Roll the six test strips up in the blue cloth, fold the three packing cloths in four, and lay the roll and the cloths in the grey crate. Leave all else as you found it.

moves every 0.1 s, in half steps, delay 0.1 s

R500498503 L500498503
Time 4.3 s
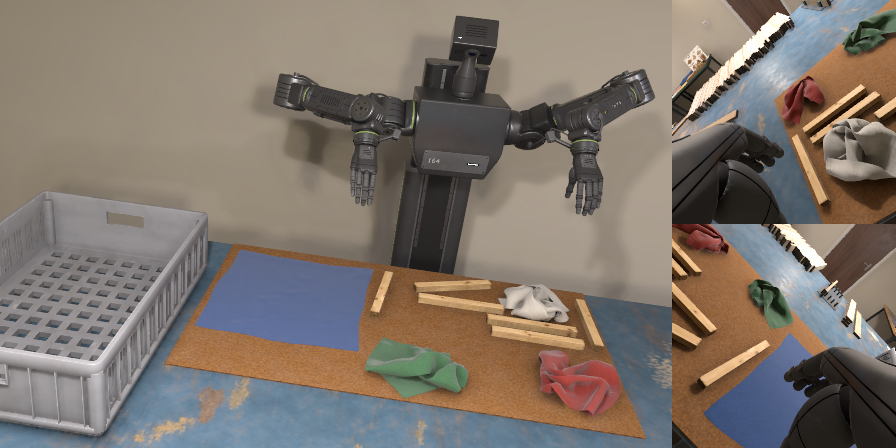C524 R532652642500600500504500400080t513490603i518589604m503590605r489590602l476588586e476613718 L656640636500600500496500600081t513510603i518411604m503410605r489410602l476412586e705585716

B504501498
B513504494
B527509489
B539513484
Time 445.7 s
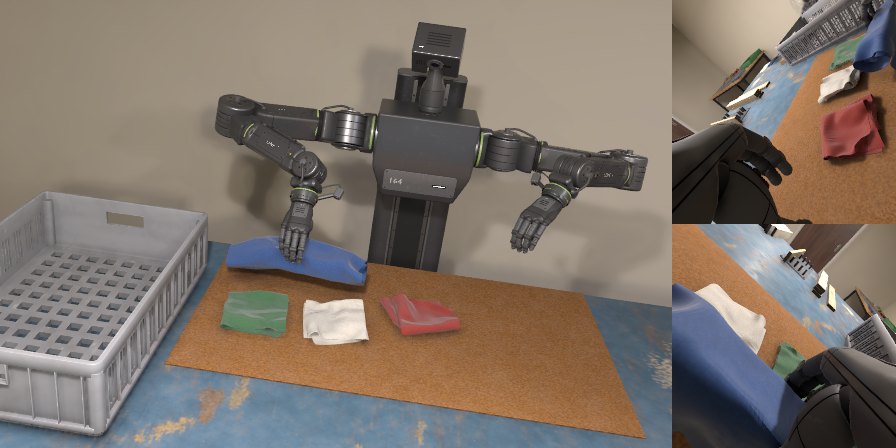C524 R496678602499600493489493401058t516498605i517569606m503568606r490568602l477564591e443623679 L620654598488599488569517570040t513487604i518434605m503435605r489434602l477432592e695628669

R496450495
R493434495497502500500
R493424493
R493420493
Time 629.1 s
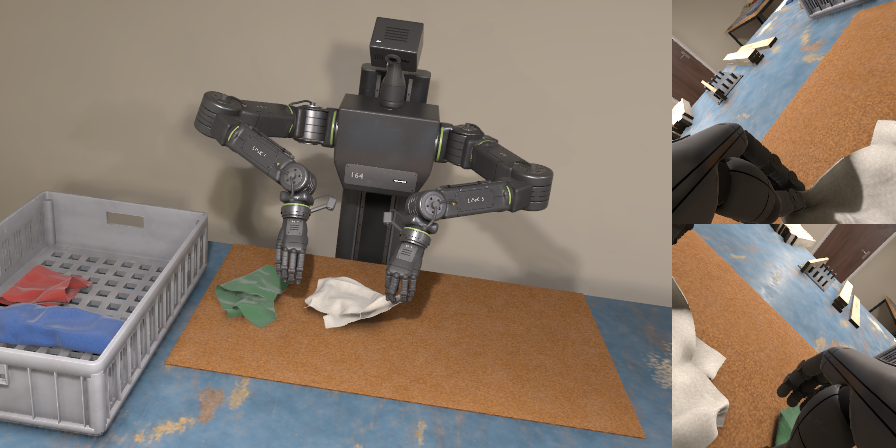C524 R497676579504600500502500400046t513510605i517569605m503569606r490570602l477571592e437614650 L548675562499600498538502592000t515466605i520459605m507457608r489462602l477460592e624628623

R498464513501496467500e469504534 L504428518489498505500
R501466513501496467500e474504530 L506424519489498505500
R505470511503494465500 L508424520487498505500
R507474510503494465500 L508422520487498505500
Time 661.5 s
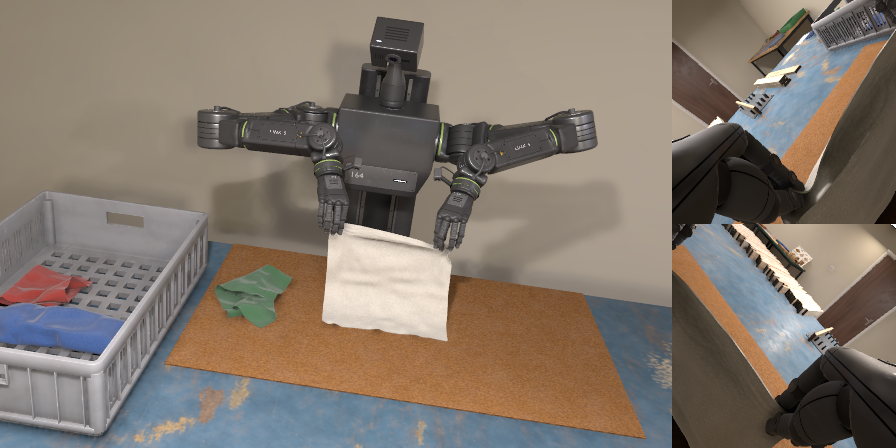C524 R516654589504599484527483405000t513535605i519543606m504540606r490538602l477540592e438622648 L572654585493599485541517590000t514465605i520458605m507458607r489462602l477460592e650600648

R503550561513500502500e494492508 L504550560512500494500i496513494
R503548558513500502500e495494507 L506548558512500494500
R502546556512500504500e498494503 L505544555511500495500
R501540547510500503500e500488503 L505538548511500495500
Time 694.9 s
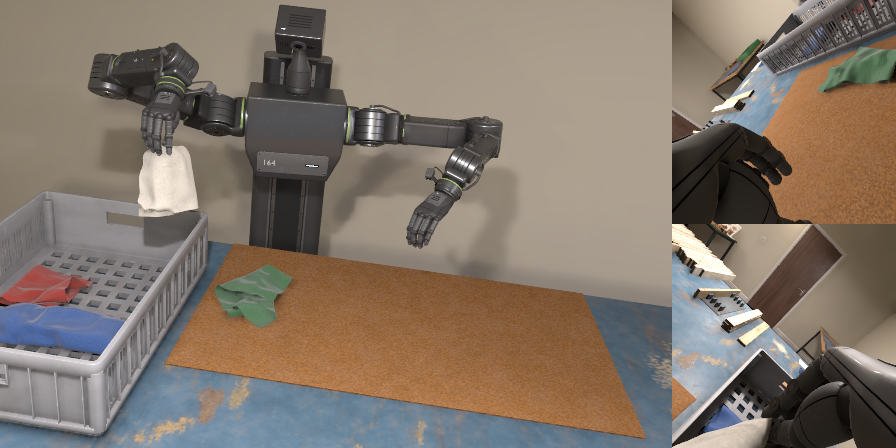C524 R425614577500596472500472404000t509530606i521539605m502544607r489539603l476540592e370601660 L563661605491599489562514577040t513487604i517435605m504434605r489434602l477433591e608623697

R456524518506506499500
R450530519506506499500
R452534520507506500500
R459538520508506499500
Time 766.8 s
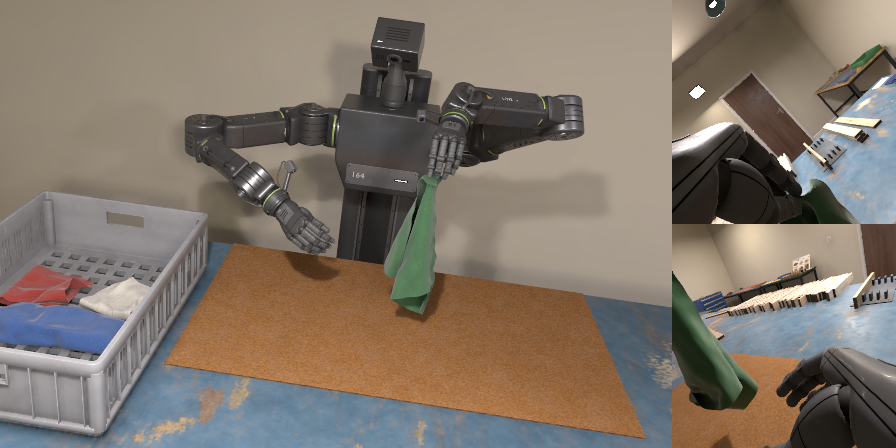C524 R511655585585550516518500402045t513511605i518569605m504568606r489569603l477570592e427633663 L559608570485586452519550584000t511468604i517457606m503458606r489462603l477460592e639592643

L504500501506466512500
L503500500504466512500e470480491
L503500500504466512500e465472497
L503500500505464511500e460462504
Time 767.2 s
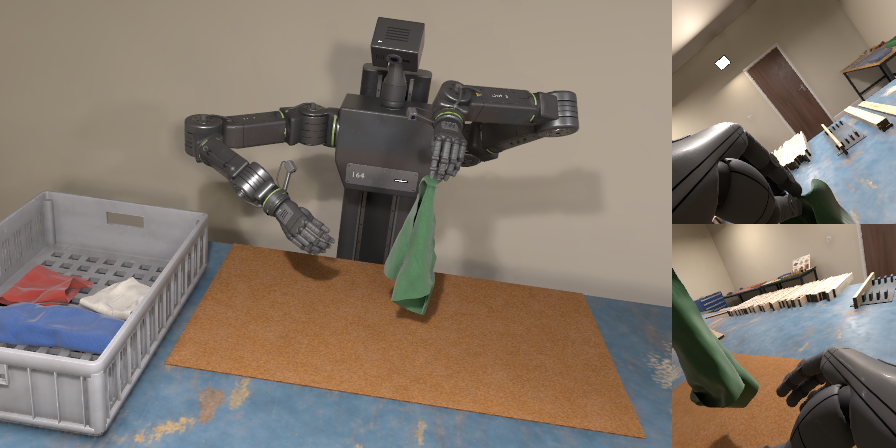C524 R511655585585550516518500402045t513511605i518569605m504568606r489569603l477570592e427633663 L560608569489587452498548588000t511468604i517457606m503458606r489462603l477460592e635589642

L504500501505464511500e457460506
L506500499505464511500e454458509
L506500499505464511500e454458509
L506500499504464512500e451460510
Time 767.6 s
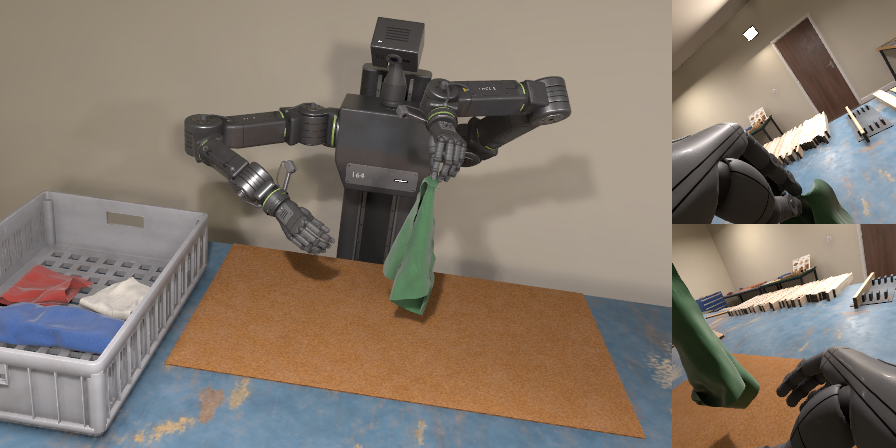C524 R510655585585550516518500402045t513511605i518569605m504568606r489569603l477570592e427633663 L561609569493588453476545586000t511468604i517457606m503458606r489462603l477460592e628583643

L506500499504464512500e449462510
L504500498505466511500e448466512
L504500498506466512500e445468512
L503500500506466512500e444470510
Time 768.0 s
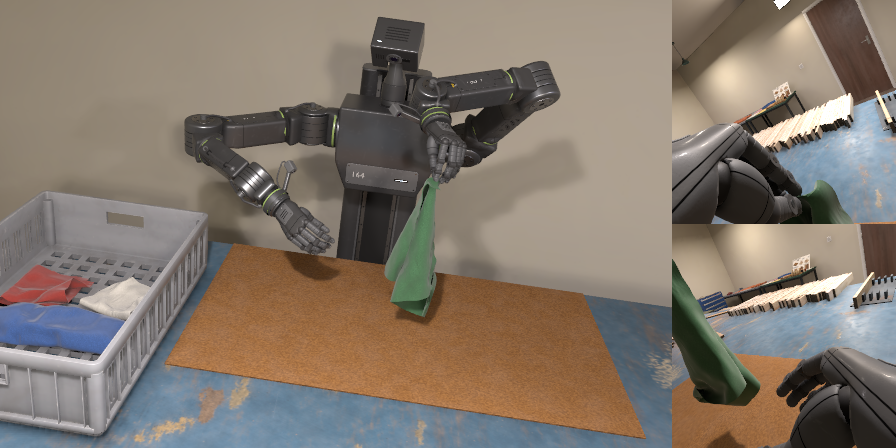C524 R510656585585550516518500402045t513511605i518569605m504568606r489569603l477570592e427633663 L561609568496589454456540580000t511467604i517457606m503458606r489462603l477460592e620576645

L506500499504466512500e444472510
L506500499503466510500e446476511
L506500499503470510500e449480510
L504500501503476507500e457486509
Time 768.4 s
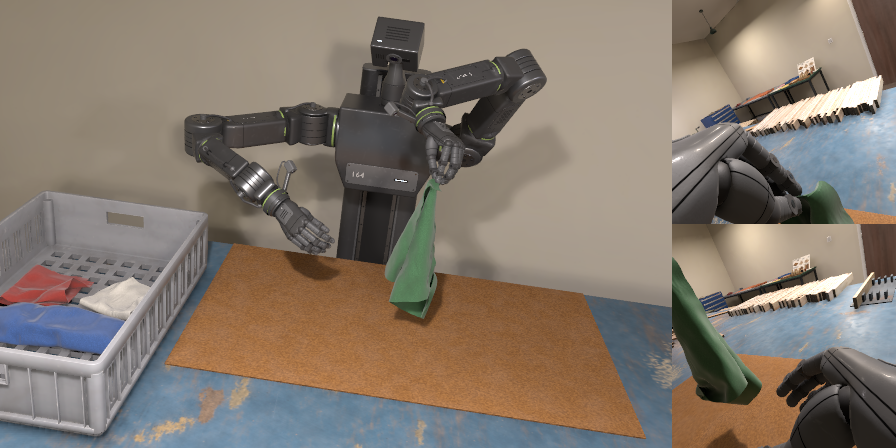C524 R510656585585550516518500402045t513511605i518569605m504568606r489569603l477570592e427632663 L562610567499590456438534570000t511467604i517457606m503457606r489462603l477460592e611571647

L504500501503484507500
L503500502502490504500e480494503
L503498502
hold
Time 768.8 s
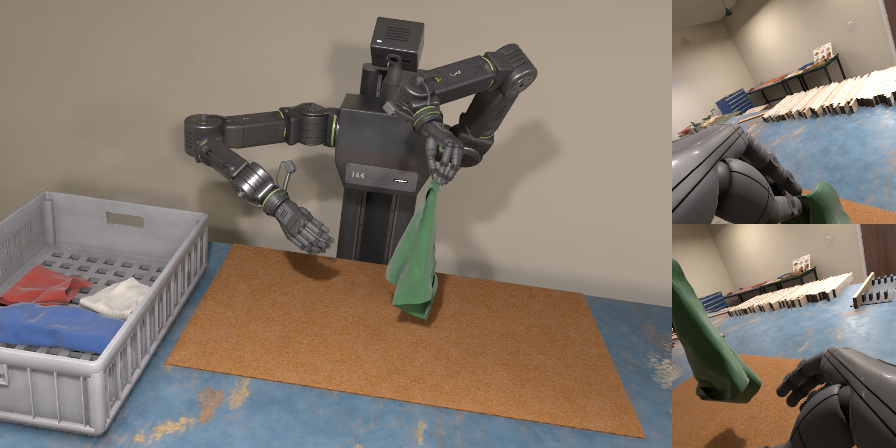C524 R510655585585550516518500402045t513511605i518569605m504568606r489569603l477570592e427633663 L562610567500591458430531565000t511467604i517457606m503457606r489462603l477460592e605569649

hold
hold
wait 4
R503498502e503514495
Re504534498 Le497502498
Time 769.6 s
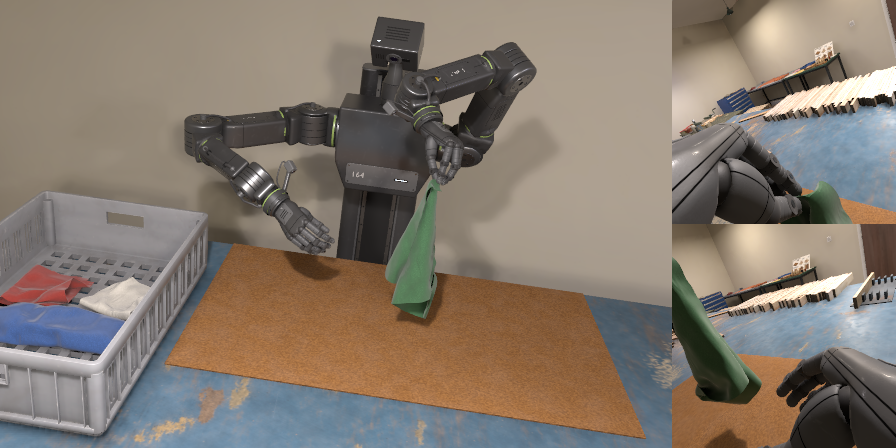C524 R510655585585550516518500402045t513511605i518569605m504568606r489569603l477570592e427632663 L562610567501591458430531564000t511467604i517457606m503457606r489462603l477460592e605568649

Re506552499
Re507556500
Re510558500
R505500503500502500500e510552500 L502500501498502499500
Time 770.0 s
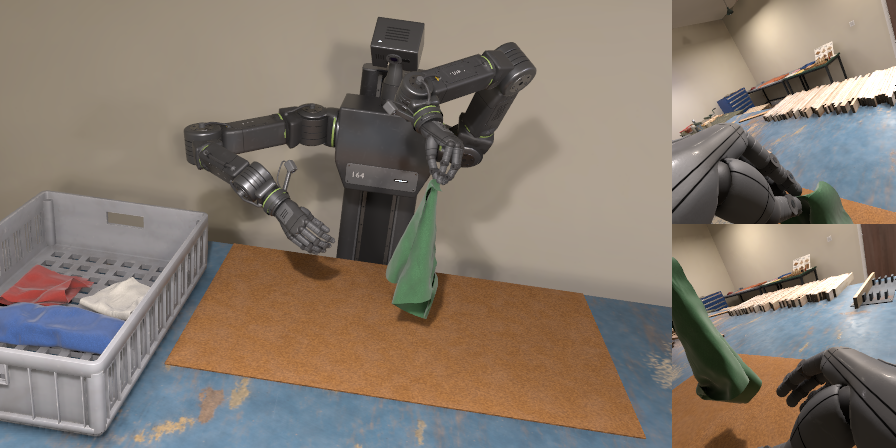C524 R511655585585550516518500402045t513511605i518569605m504568606r489569603l477570592e427639663 L562610567501591458430531564000t511467604i517457606m503457606r489462603l477460592e605568649

R512502504498508499500e507536500 L502498501500508497500
R521504508500514497500e502520504 L503498502499514494500e506494509
R534506511500522497500e497500505 L502498504499522492500
R541506514500526497500e500496500 L504498505498528489500
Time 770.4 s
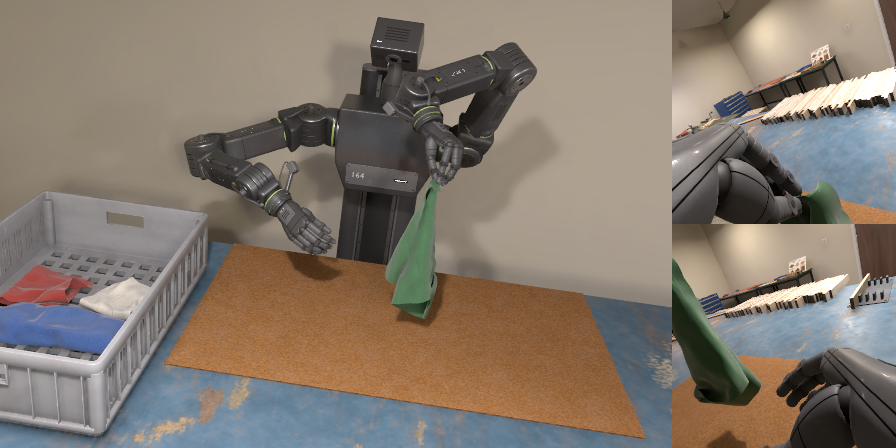C524 R512656585586550512514500401045t513511605i518569605m504568606r489569603l477570592e428646663 L562610567500591457433532567000t511467604i517457606m503457606r489462603l477460592e605568650

R544508517500528497500e503498495 L502498504499530487500
R547508516500530497500e509510491 L503500502499532487500
R547508516498530496500e511524491 L503500502499532487500
R547506516498532496500e520538485 L503500502498532486500e538512498
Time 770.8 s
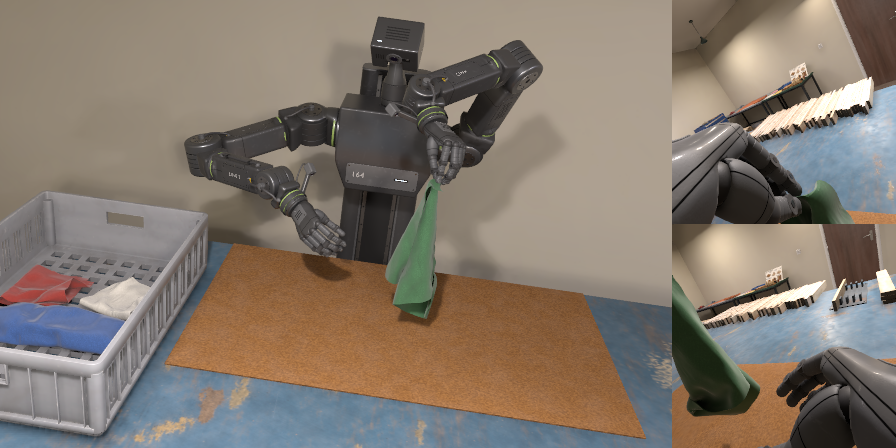C524 R519658587587549499499500400045t513511605i518569605m504568606r489569603l477570592e428646664 L562610567500590457448537577000t511467604i517457606m503457606r489462603l477460592e609567652

R547506516499532494500 L503498502498532486500
R547506514499532494500 L502498501499532487500e545522488
R547506514499532494500 L502498501499532487500e549528483
R545506512498530496500 L502500501499530487500e551534480
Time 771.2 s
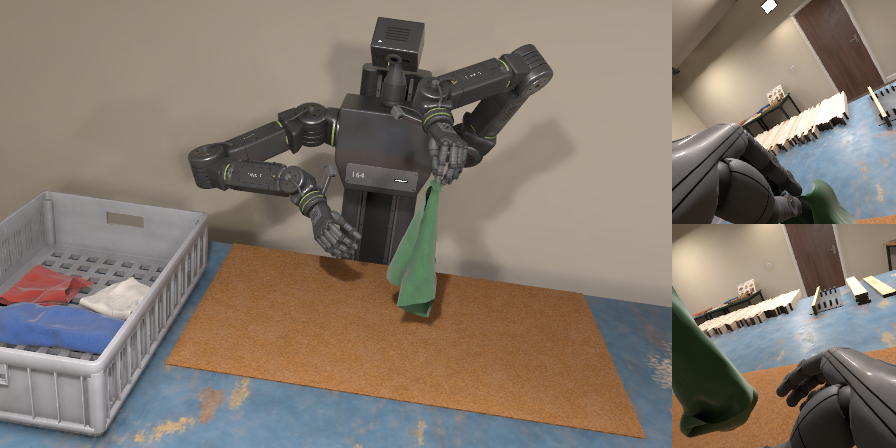C524 R527659589587547482480500402045t513511605i518569605m504568606r489569603l477570592e432653661 L562610567499590456467541585000t511467604i517457606m503457606r489462603l477460592e616569652

R542506513500528497500 L503500502498528489500e545534481
R536506511500524497500 L502500504499524492500
R527504510500518497500 L500498503499520494500
R519502508498512499500 L500498503499514494500
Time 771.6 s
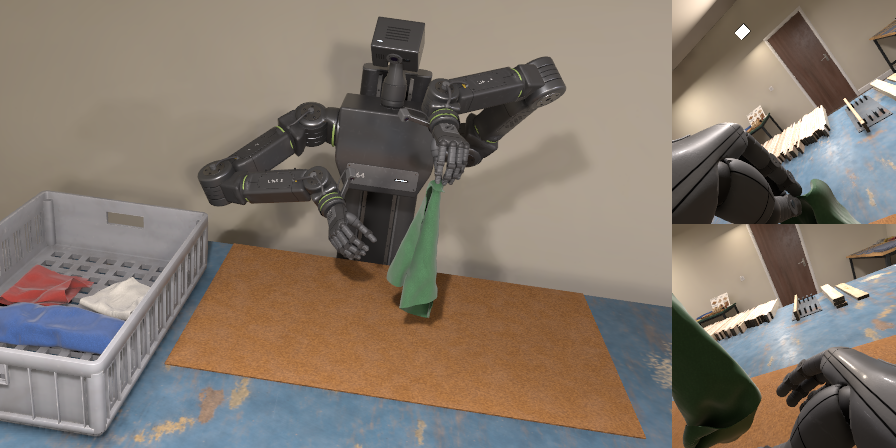C524 R534660590583545468464500407045t513511605i518569605m504568606r489569603l477570592e440662656 L563610567498590456484543589000t511468604i517457606m503457606r489462603l477460592e624574649

hold
hold
L500498503500502500500
hold
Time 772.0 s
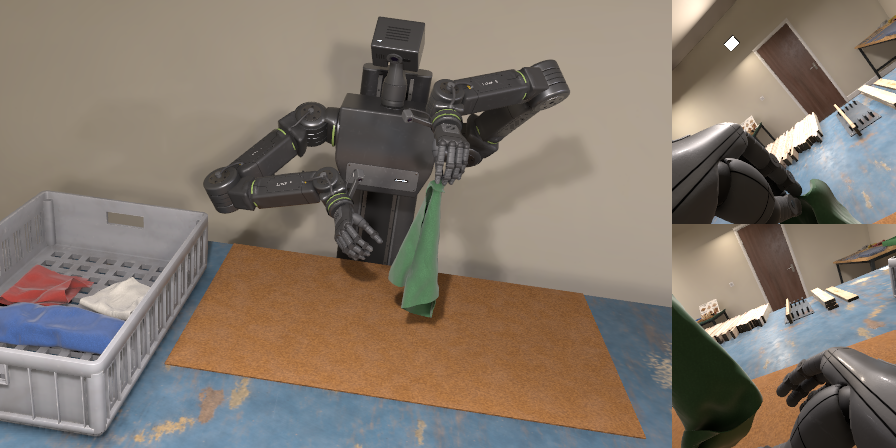C524 R536661591582544463459500409045t513511605i518569605m504568606r489569603l477570592e443664655 L563610567497590456491544589000t511468604i517457606m503457606r489462603l477460592e626575649

hold
hold
hold
hold
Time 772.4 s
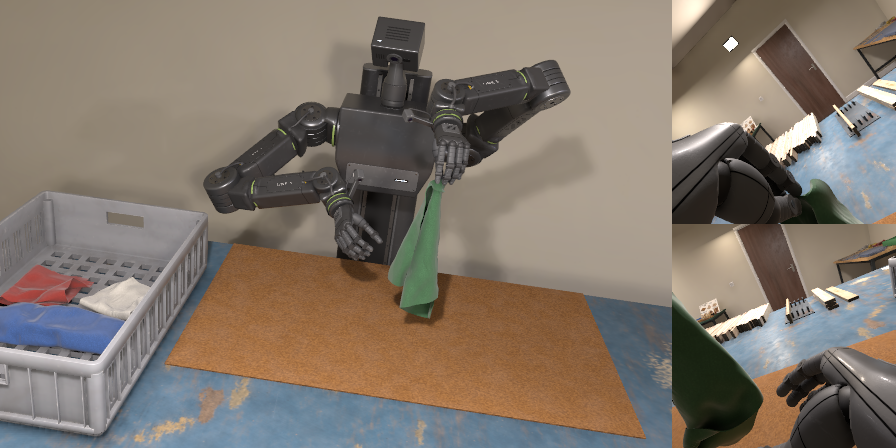C524 R536661591582544463459500409045t513511605i518569605m504568606r489569603l477570592e443664655 L563610567497590456492544590000t511468604i517457606m503457606r489462603l477460592e626575649

L499498502
hold
hold
hold
hold
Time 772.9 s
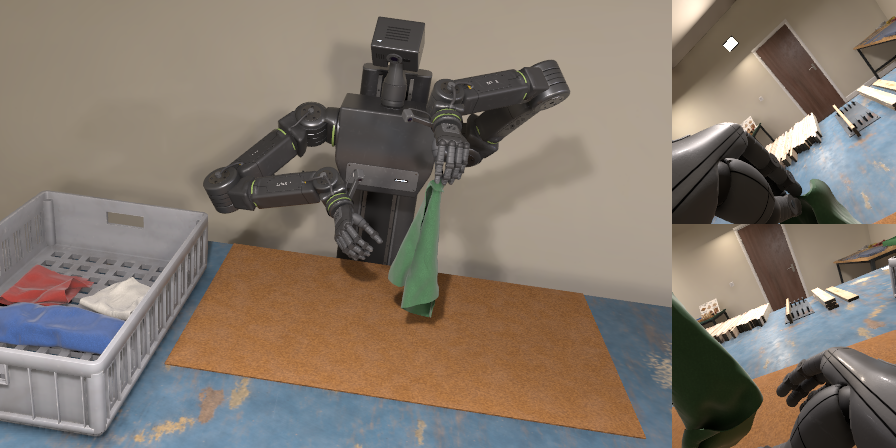C524 R536661591582544463459500409045t513511605i518569605m504568606r489569603l477570592e443664655 L562610567497590456492544590000t511468604i517457606m503457606r489462603l477460592e626575649

R495498504500498503500t500504500i500496500m500497500r500496500l500497500 L501498506
R489496505501492508500t500506499i500498500m500498499l500496500 L501500508500502500500
R481492506503484517500t500503500i500498500m500497500r500498500l500499500 L503500510501504498500
R473490508504478522500t500502500i500499500m500499500r500499500l500499500 L504502512
R467488509504474525500t500506500i500496500m500498500 L505502513503506500500
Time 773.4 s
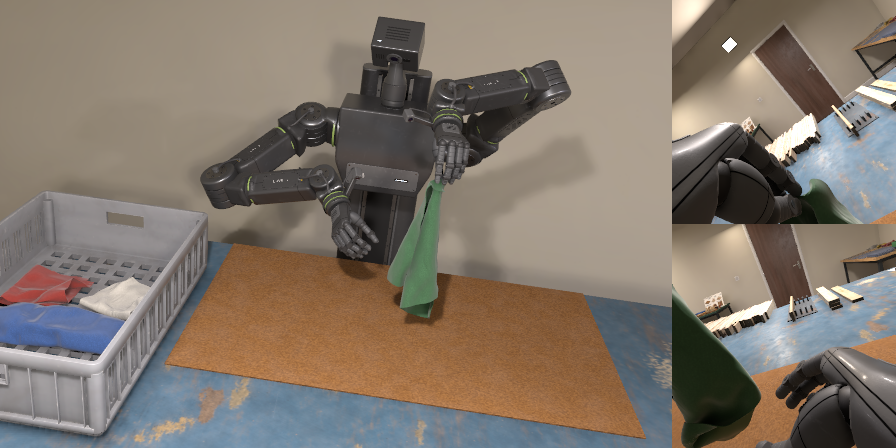C524 R534660591581549468464498407038t513515604i518566605m504565605r489565603l477568592e441662655 L563610568497590456493543590000t511468604i517457606m503457606r489462603l477460592e627575649

R464488509503472527500t500499500i500498500m500499500 L507504517503508500500
R463488508505472528500t500498500 L509504519504510498500
R463488508505472528500i500501500 L509504521504510498500
R464488509505472528500 L511506523504512498500
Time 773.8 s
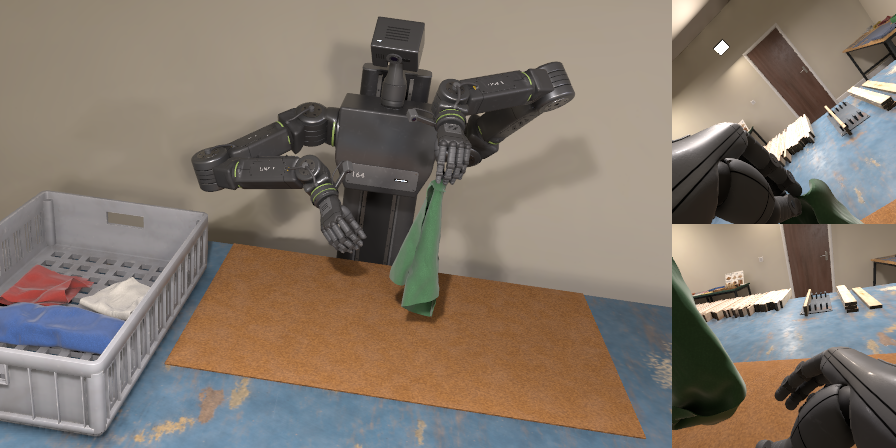C524 R528659593576563482480497402036t513515604i518564605m504564605r489565603l477567592e434652657 L564611571496591458498542591000t511468604i517457606m503457606r489462603l477460592e630576651

R467490509502472528500 L513506524504512498500
R470490511500472527500 L513508526505512496500
R472494512499472529500 L513508526505512496500
R472496512499472529500 L511508525505514496500e529522504
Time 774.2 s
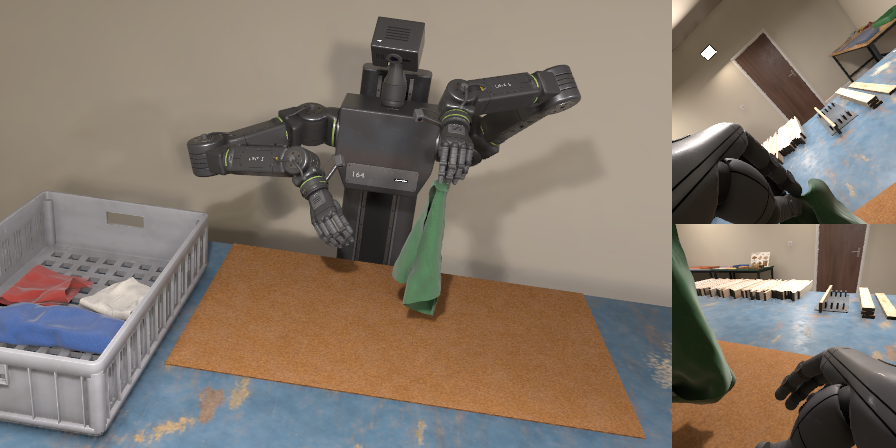C524 R522658595567575495497496400037t513514604i518565605m504564605r489565603l477567592e430644659 L566612574494592461504540592000t511468604i517457606m503457606r489462603l477460592e634578652

R475498511496472529500 L511506525505514496500e532528500
R477500511495472528500 L513506524507512497500
R481502513492472529500e497478500 L513506524506510499500
R481504513492472529500e497478500 L511506523504510498500
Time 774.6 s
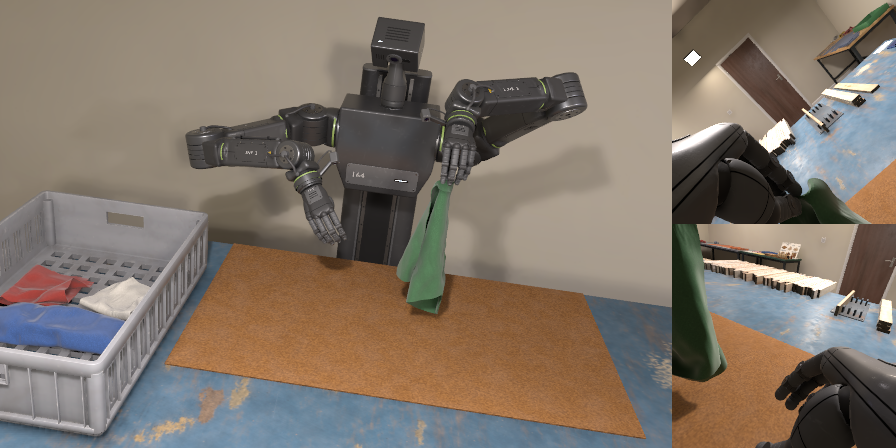C524 R517658597553585503514495401037t513514604i518565605m504564605r489565603l477567592e429639660 L568614578493593464512536592000t511467604i517457606m503457606r489462603l477460592e640582653

R482504514490472527500 L509506521504510498500
R484506516490472527500 L508506520504510498500
R487508515489472526500 L507506517504510498500
R487508515488472528500 L507504517504508498500
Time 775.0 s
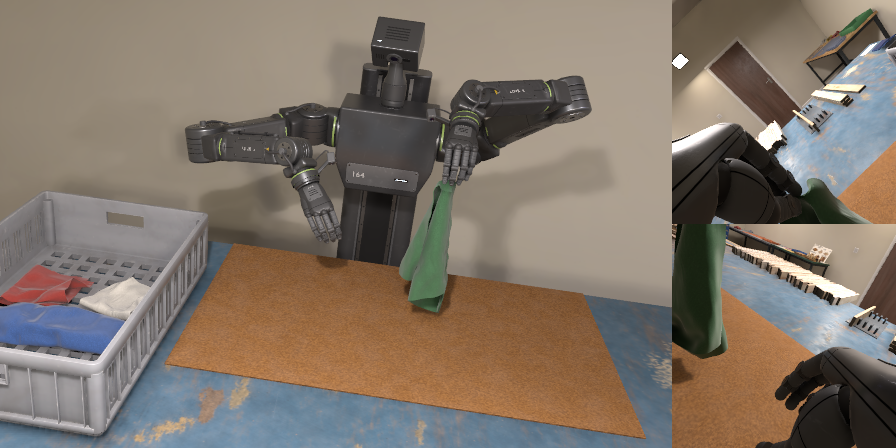C524 R513660599537593506532493405037t513514604i518565605m504564605r489565603l477567592e428636661 L569615582492594467518534592000t511467604i517457606m503457606r489462603l477460592e643583655

R487508515486472527500 L508502516503508500500
R488510516486474527500 L507502515503508500500
R490510517487474525500 L507502515
R491510516487474525500 L505504513501506498500
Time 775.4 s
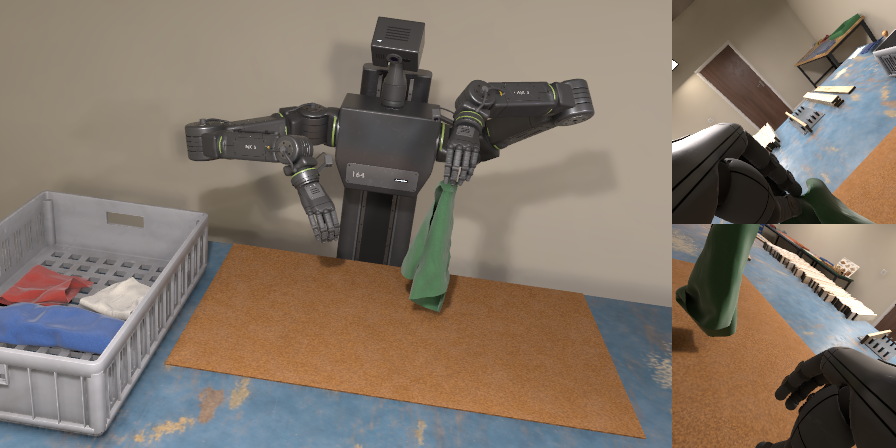C524 R511661601521598503548492413037t513514604i518565605m504564605r489565603l477567592e428635661 L570615584491595469523533592000t511467604i517457606m503457606r489462603l477460592e646585656

R490508515488476524500 L505502511501504498500
R491508513489480519500 L503502510501504498500
R492506511491484516500 L504500508503504500500
R494504508494488513500 L503500510
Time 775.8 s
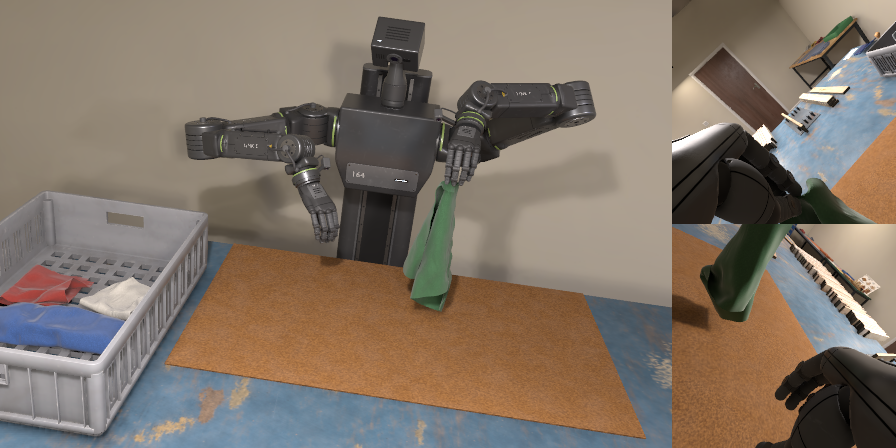C524 R509663603508600498560494420037t513514604i518565605m504564605r489565603l477567592e428634661 L571616586491595470526532591000t511467604i517457606m503457606r489462603l477460592e648586657

R495502507496490509500 L503500507
hold
hold
R500500503
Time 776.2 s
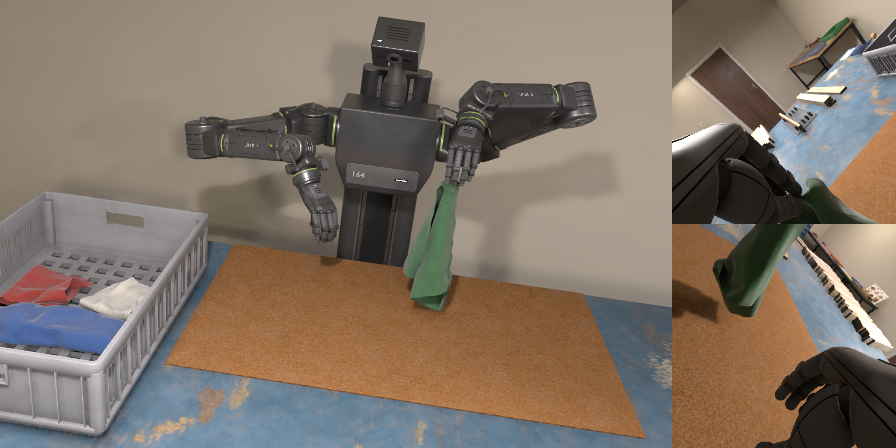C524 R508664604503600496565495424037t513514604i518565605m504564605r489565603l477567592e428634661 L571616586491595471527531591000t511467604i517457606m503457606r489462603l477460592e648587658

hold
hold
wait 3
L500510500503502500500
L500524500507502497500
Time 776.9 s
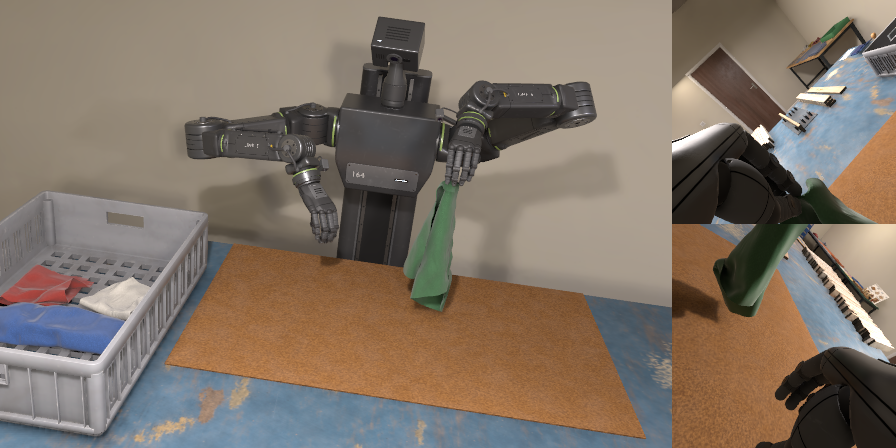C524 R508664604503600496565495424037t513514604i518565605m504564605r489565603l477567592e428634661 L571616586491595471527531591000t511467604i517457606m503457606r489462603l477460592e648587658

L499544494512500496500
L499558487516500494500e485504477
L497564473516500494500e476504468
L493562461516500494500
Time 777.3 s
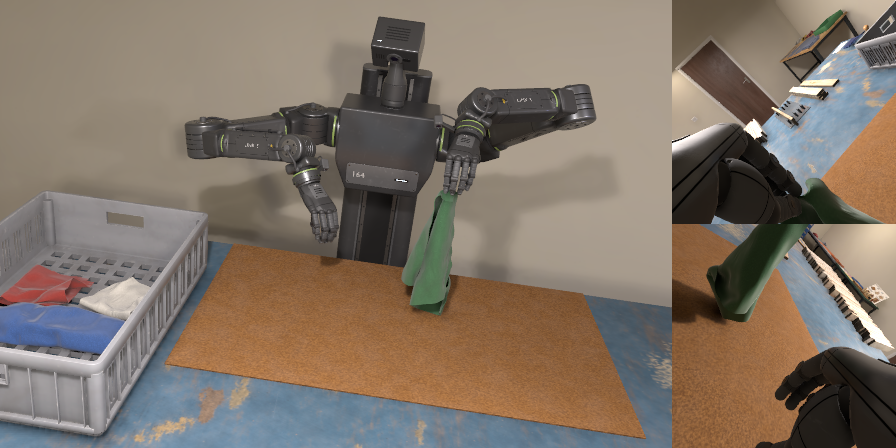C524 R508664604503600496565495424037t513514604i518565605m504564605r489565603l477567592e428634661 L571623586493597476528525593000t511467604i517457606m503457606r489462603l477460592e647588655

L491556450516500494500
L490550444516500494500
L490548441515500496500
L490548441512500496500
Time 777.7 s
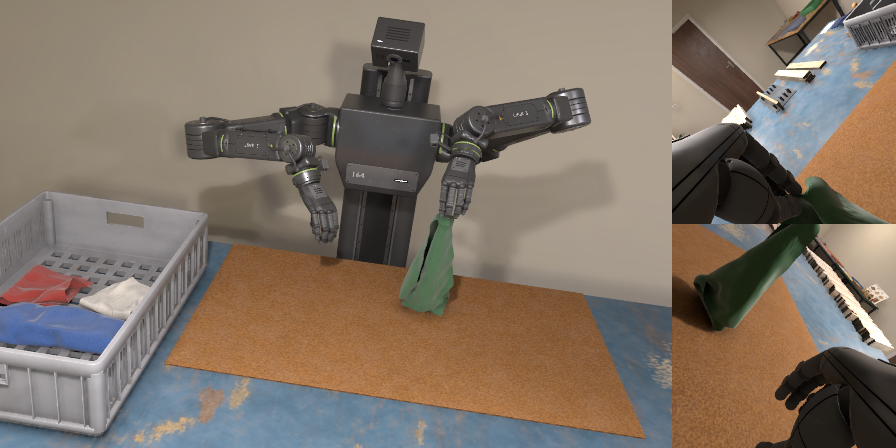C524 R508664604503600496565495424037t513514604i518565605m504564605r489565603l477567592e428634661 L570633578496599487528514595000t511467604i517457606m503457606r489462603l477460592e642589648

L490550444511500498500
L492552445510500497500e458520456
L492554445510500497500e458522456
L494554447510500497500e455524456
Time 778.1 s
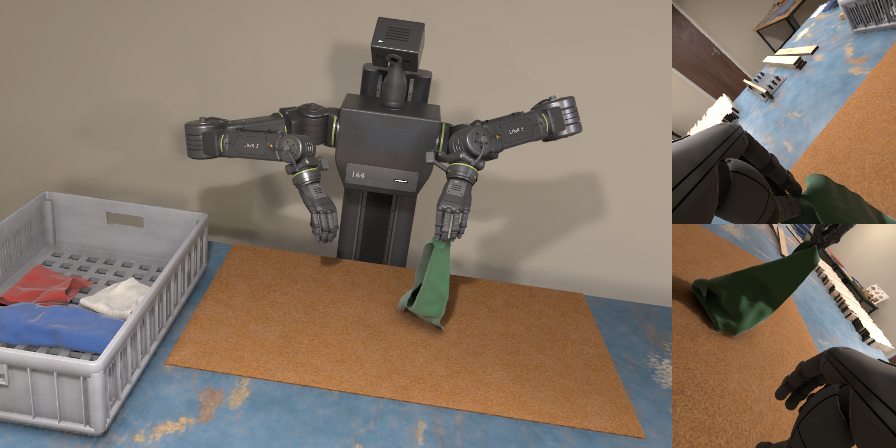C524 R508664604503600496565495424037t513514604i518565605m504564605r489565603l477567592e428634661 L568642568498600495529506596000t511467604i517457606m503457606r489462603l477460592e635592640

L493556448510500497500
L493556448510500497500
L493556448507500497500
L494558449507500497500
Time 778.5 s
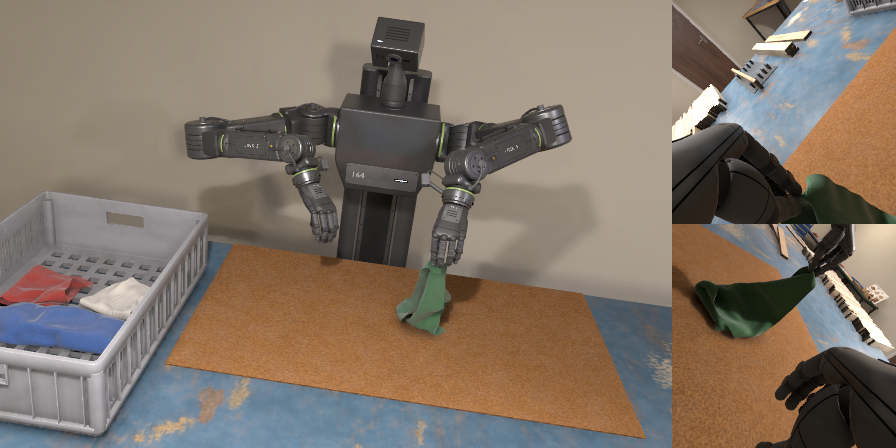C524 R508664604503600496565495424037t513514604i518565605m504564605r489565603l477567592e427634661 L567652558500600501529499596000t511467604i517457606m503457606r489462603l477460592e628597633

L495558452506500499500
L494560454504500498500
L494560457
L494562457501500498500
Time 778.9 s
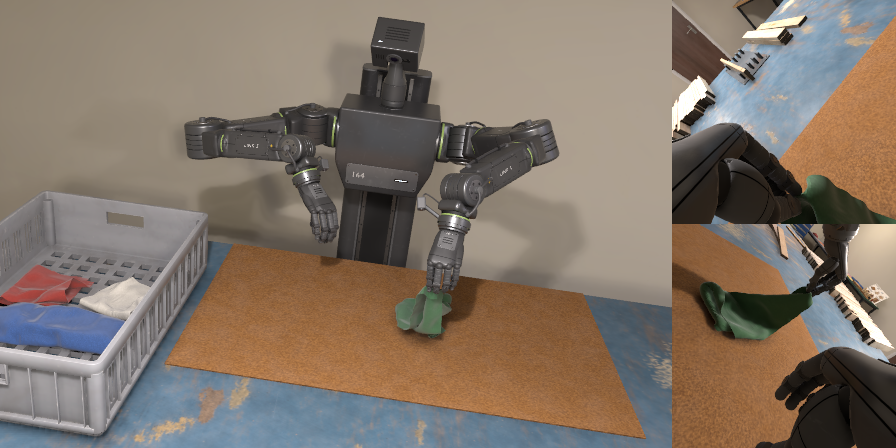C524 R508664604503600496565495424037t513514604i518565605m504564605r489565603l477567592e427634661 L566662550501600506529494596000t511467604i517457606m503457606r489462603l477460592e621605626

L494562457
L494562457503498500500e447554475
L494560459
L495556462
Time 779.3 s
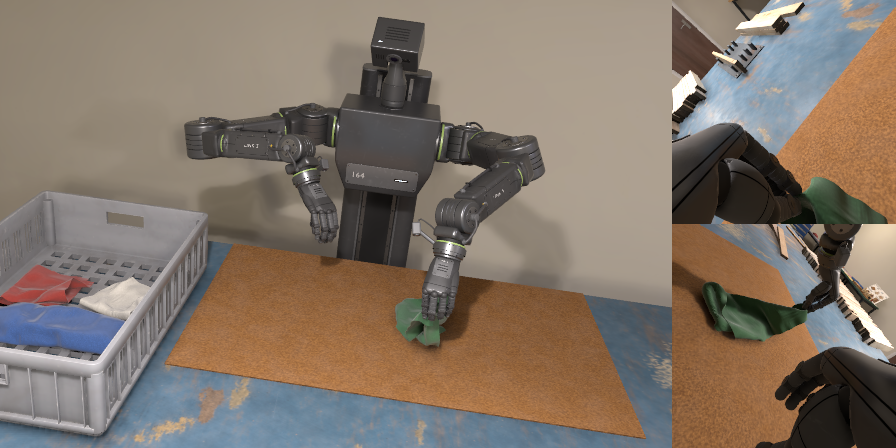C524 R508664604503600496565495424037t513514604i518565605m504564605r489565603l477567592e427634661 L564673542502600507529492595000t511467604i517457606m503457606r489462603l477460592e614614621

L496550468500500500500
L497542473
L497530480
L498520486
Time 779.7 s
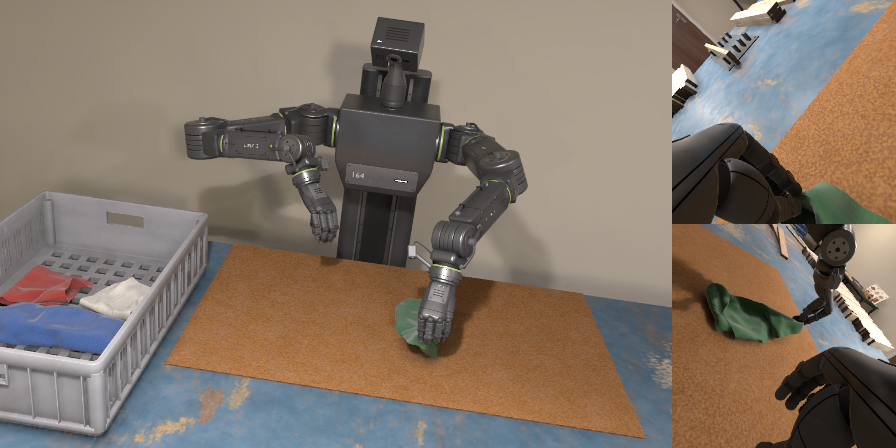C524 R508664604503600496565495424037t513514604i518565605m504564605r489565603l477567592e427634661 L563682535502600509528491595000t511467604i517457606m503457606r489462603l477460592e605623619

L500510493
hold
hold
hold
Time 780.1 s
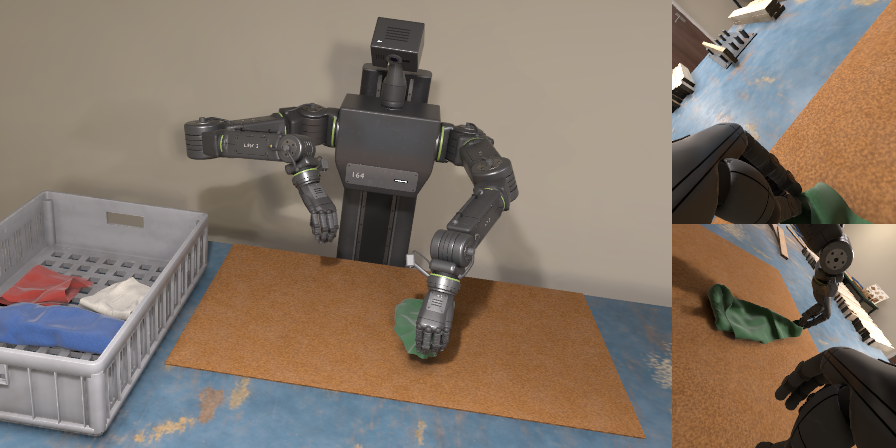C524 R508664604503600496565495424037t513514604i518565605m504564605r489565603l477567592e427634661 L563685533502600509528491595000t511467604i517457606m503457606r489462603l477460592e602626618

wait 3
L502498504
hold
hold
R513500499
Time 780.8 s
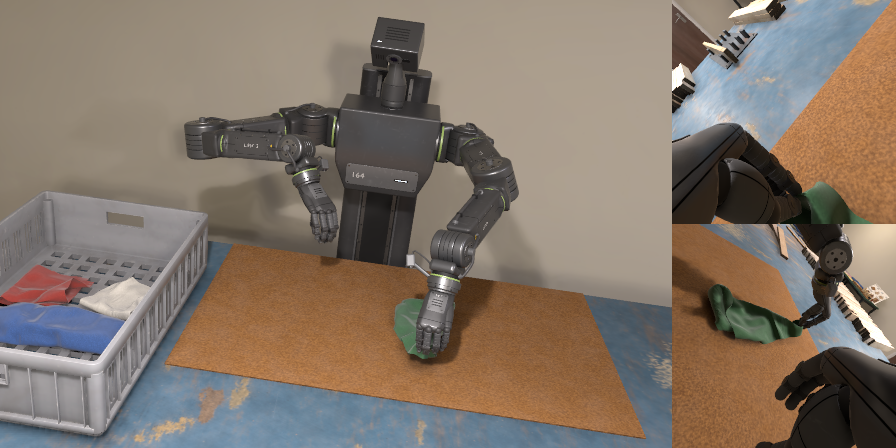C524 R508664604503600496565495424037t513514604i518565605m504564605r489565603l477567592e427634661 L563685533502600508528491596000t511467604i517457606m503457606r489462603l477460592e602626618

R527504497
R549508493498502499500
R566510490498504499500
R577512488498506499500e553502439
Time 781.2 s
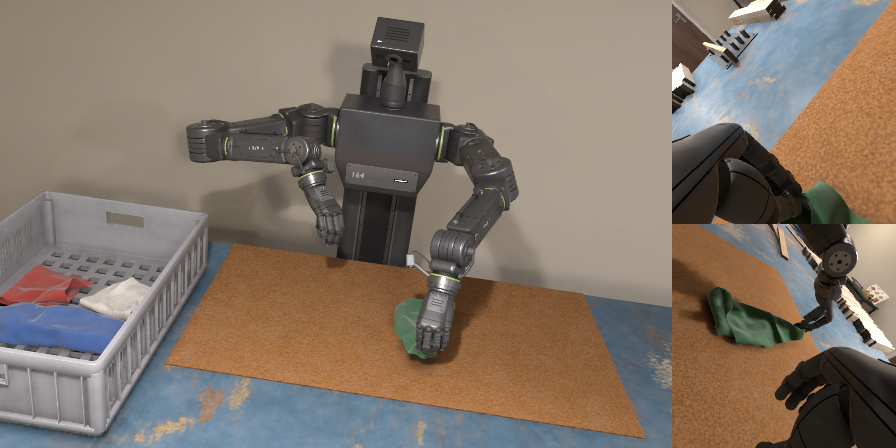C524 R513665603504600496564495424037t513514604i518565605m504564605r489565603l477567592e430635658 L563685533502600508528491596000t511467604i517457606m503457606r489462603l477460592e602626618

R582512487498506499500
R585512487
R585512487497504498500
R585514487497504498500
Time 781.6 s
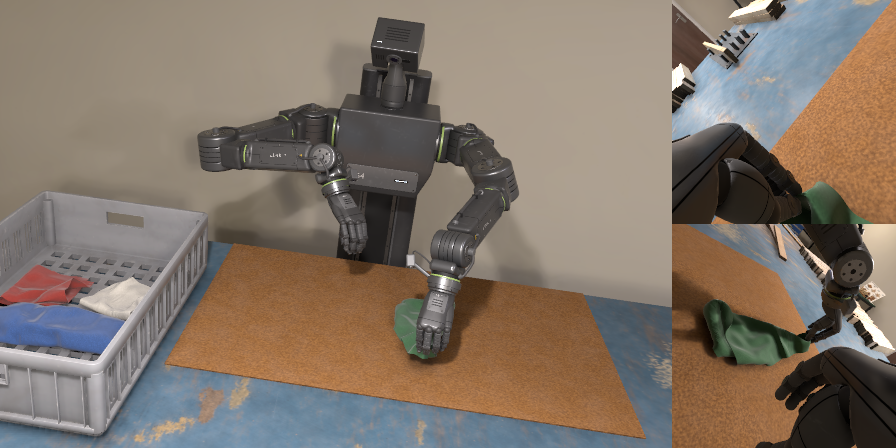C524 R526667600504600495562494422037t513514604i518565605m504564605r489565603l477567592e439635648 L563685533502600508528491596000t511467604i517457606m503457606r489462603l477460592e602626618

R584514488497506498500
R580512488
R574512489498504499500
R563510491498504499500
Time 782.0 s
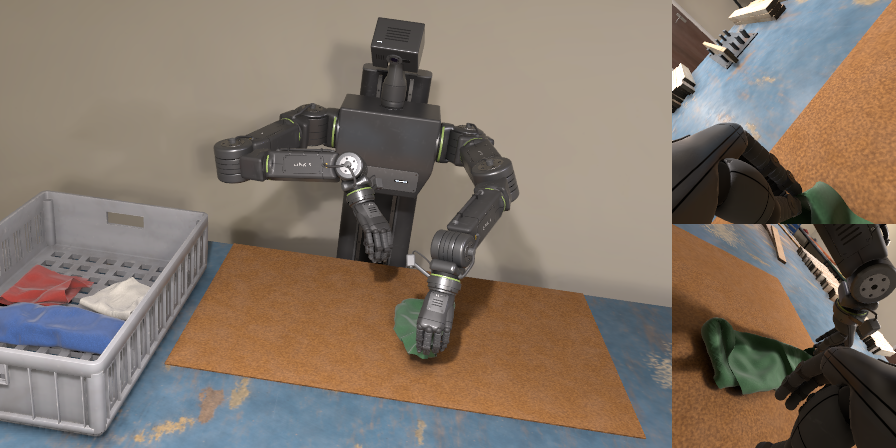C524 R541670597504600494560493420037t513514604i518565605m504564605r489565603l477567592e451638639 L563685533502600508528491596000t511467604i517457606m503457606r489462603l477460592e602626618

R553508494
R540504496
R527504497498502499500
R516502499
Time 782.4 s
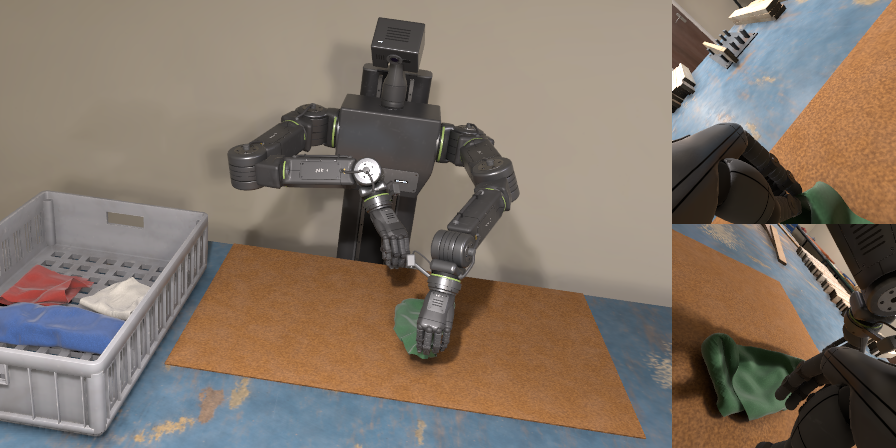C524 R550671596505600494558492419037t513514604i518565605m504564605r489565603l477567592e460639634 L563685533502600508528491596000t511467604i517457606m503457606r489462603l477460592e602626618

hold
hold
hold
R499498502500504500500t500503500i500497500m500497500r500496500l500498500e501488498
R498500499502510501500t500505500i500495500m500495500r500494500l500496500e502480497 L502498504
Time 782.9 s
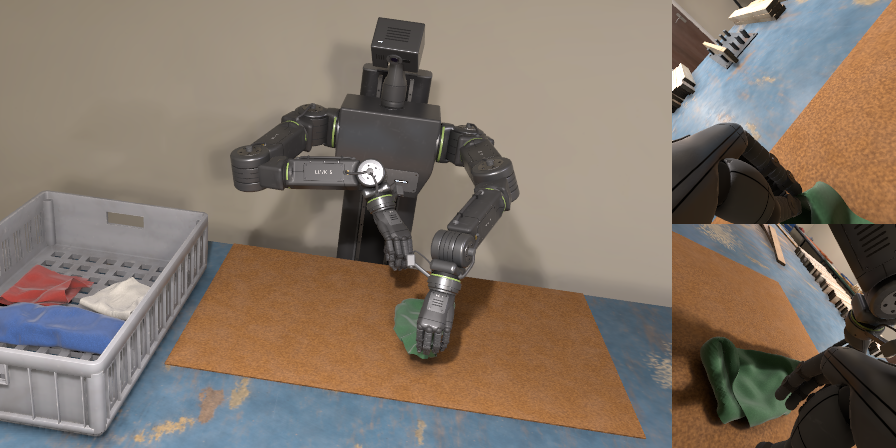C524 R551672596505600493558492419037t513514604i518565605m504564605r489565603l477567592e462639634 L563685533502600508528491596000t511467604i517457606m503457606r489462603l477460592e602626618

R497502493504518501500t500505500i500495500m500495500r500494499l500496500e503470495 L502498504502502501500
R497504490506524499500t500504500i500495500m500495500r500494500l500495500e510464493 L504498505
R496506488508530499500t500504500i500495500m500495500r500494500l500495500e513462492 L504498505500502503500
R495506487511536498500t500504500i500495500m499495500r500495500l500495500e519464491 L504498505500502503500
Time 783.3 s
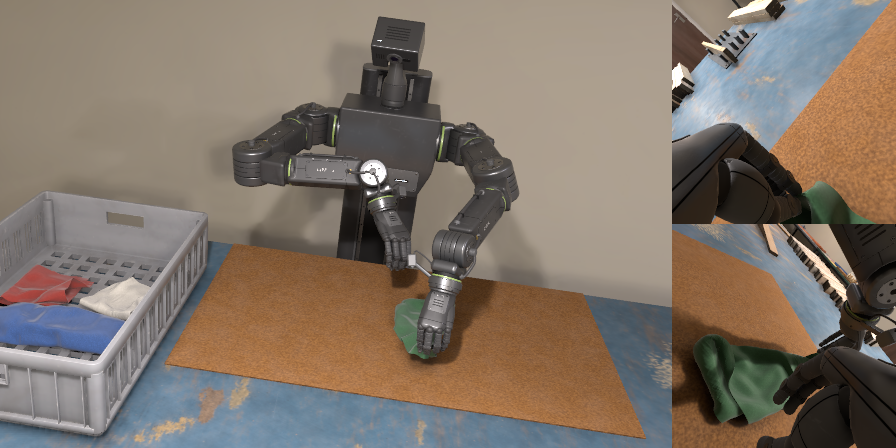C524 R551672595504600495551493414027t513519604i518559605m504559605r489558602l477562592e463635633 L564685533502600509529491595000t511467604i517457606m503457606r489462603l477460592e602626618

R495506487511538498500t500504500i500495500m499495500r500494500l500495500e523462492 L505496503500502503500e498504499
R495508487511538498500t500504500i500495500m500495500r500494500l500495500e526462491 L507498505500504503500e498502499
R493508485510540500500t500504500i500495500m500494500r500494500l500495500e527460492 L507498505500504503500e501506498
R494506484510540500500t500505500i500495500m500494500r500494500l500495500e533462491 L507498507502504504500
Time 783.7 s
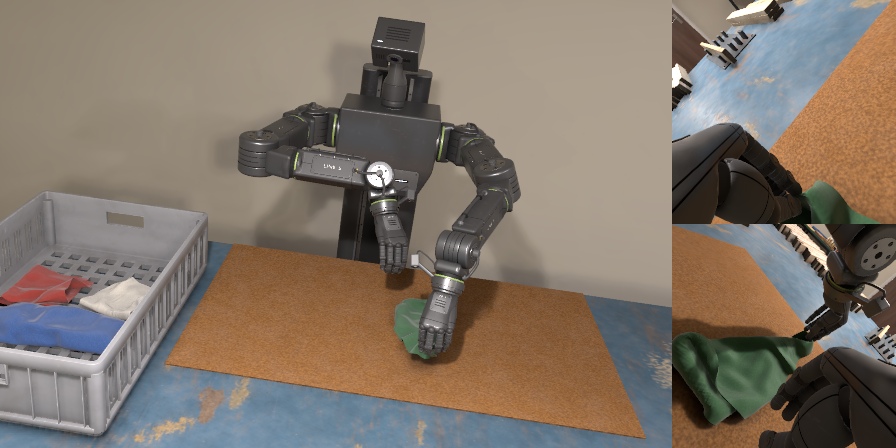C524 R550674592505600501531499405016t513524605i518553605m503552606r489551602l477556592e466628631 L564685533500600509530491595000t511467604i517457606m503457606r489462603l477460592e603626618

R496506485510540500500t500505500i500494500m500494500r500494500l500494500e532462493 L507498507502504504500
R496508485511538498500t500505500i500494500m500494500r500495500l500494500e531464495 L508498506501504506500
R495508487511538498500t500505500i500494500m500495500l500494500e532464496 L508498506501504506500
R496508488511538498500t500505500i500495500l500495500e534464497 L508498506501504506500
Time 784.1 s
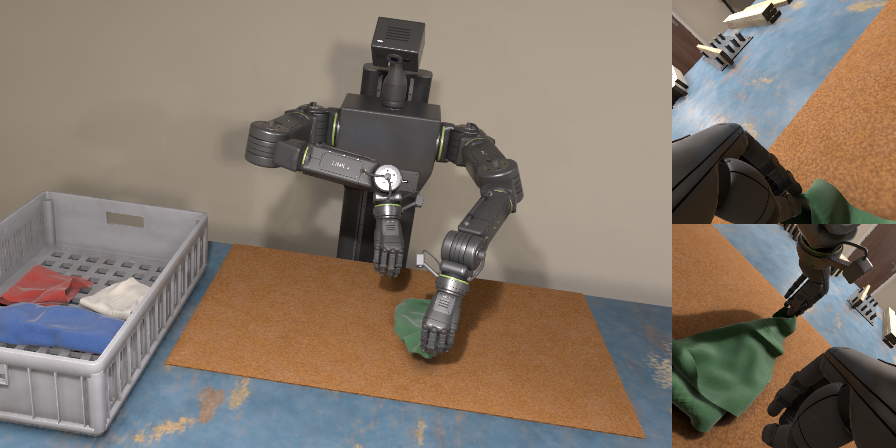C524 R549675589507600506508505400004t513529605i518546606m503545606r489544603l476549592e471622630 L566685534498599510533491594000t511467604i517457606m503457606r489462603l477460592e605627618

R496506488511540498500t500505500e537468497 L508498506502504504500
R498508489510540497500t500502499m500499499e536470498 L508498506502504504500
R498508489510538497500t500506498i499496499m500498499e536474498 L505498506502502504500
R498508489510538497500t501508497i499495498e537476499 L505500506502502504500
